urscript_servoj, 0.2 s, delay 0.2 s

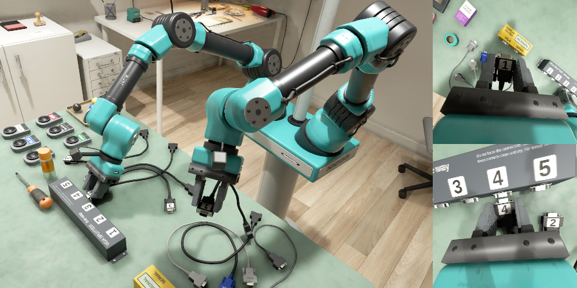R joints -5 62 68 133 -21 34, 831 -68 40, 58 7 -81, 11 -99 -1, 33. L joints 2 33 77 129 -46 56, 743 320 271, 47 31 -82, 55 -84 0, 33. Camera 1075 669 765, -56 -58 -59, -76 64 10
servoj([-0.0952, 1.0762, 1.1883, 2.3148, -0.3690, 0.5848]) # right
rq_move(166) # right
servoj([0.0288, 0.5846, 1.3512, 2.2448, -0.8041, 0.9696]) # left
rq_move(166) # left

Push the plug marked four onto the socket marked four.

servoj([-0.0921, 1.0941, 1.1495, 2.3564, -0.3814, 0.5372]) # right
rq_move(255) # right
servoj([0.0290, 0.5854, 1.3496, 2.2472, -0.8062, 0.9666]) # left
rq_move(254) # left
